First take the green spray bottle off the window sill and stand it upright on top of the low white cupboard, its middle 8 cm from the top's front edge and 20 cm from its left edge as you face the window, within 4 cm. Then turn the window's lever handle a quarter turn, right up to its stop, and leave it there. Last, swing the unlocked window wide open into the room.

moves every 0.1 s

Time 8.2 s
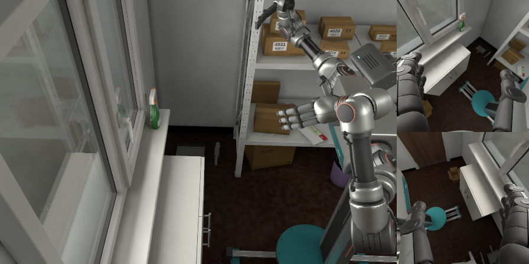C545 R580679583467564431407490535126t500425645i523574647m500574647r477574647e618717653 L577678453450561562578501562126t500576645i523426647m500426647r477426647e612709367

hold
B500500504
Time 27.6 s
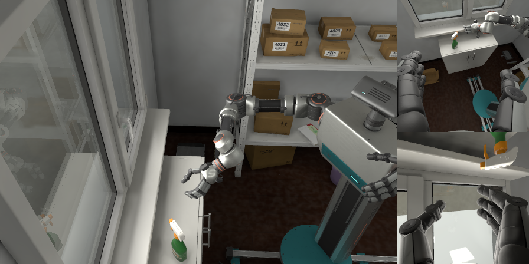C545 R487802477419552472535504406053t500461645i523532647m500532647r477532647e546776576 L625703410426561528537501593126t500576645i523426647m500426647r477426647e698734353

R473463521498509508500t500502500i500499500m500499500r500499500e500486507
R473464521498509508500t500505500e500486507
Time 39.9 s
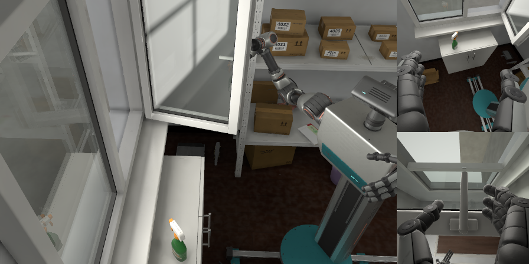C545 R548735625422498437493600506068t500457645i523542647m500543647r477542647e629809639 L625703410426561528537501593126t500576645i523426647m500426647r477426647e698733353

R527500522
R522501519
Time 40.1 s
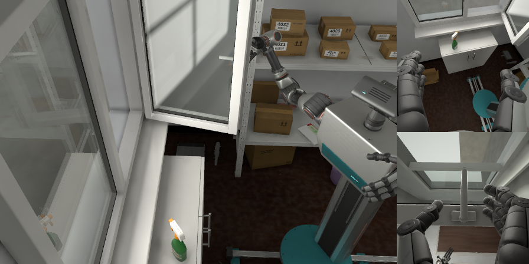C545 R555736630422498437493600506069t500456645i523543646m500543647r477543647e632809639 L625703410426561528537501593126t500576645i523426647m500426647r477426647e698733353

R515500513e502500500
R509500507
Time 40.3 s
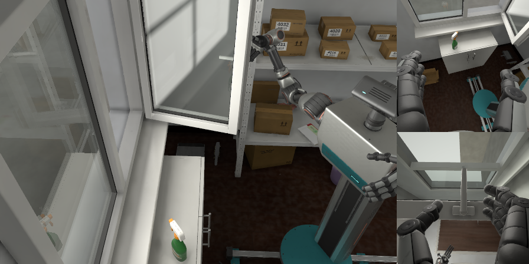C545 R558736633422498437493600506069t500456645i523543646m500543647r477543647e632809639 L625703410426561528537501593126t500576645i523426647m500426647r477426647e698733353

R503500502
hold
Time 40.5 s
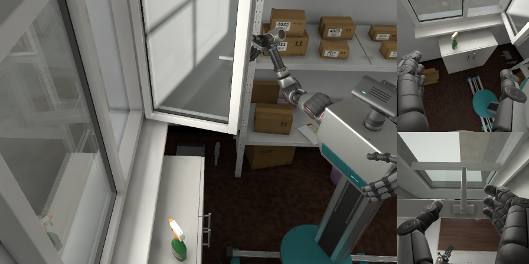C545 R559736633422499437493600506069t500456645i523543646m500543647r477543647e632809639 L625703410426561528537501593126t500576645i523426647m500426647r477426647e698733353

hold
hold
